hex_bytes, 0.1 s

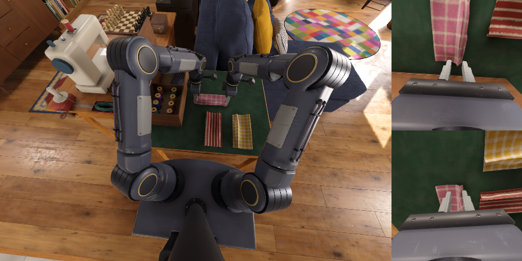R 181 605 495, 0 100 0, -10 0 -99, 26. L 1 605 510, 0 100 0, -10 0 -99, 26. Base. Head 6 64. Camera 655, 0 90 43, 100 0 0

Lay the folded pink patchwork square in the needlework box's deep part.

8017FF796800800800C417FB7FC798800800800C41800800800800800
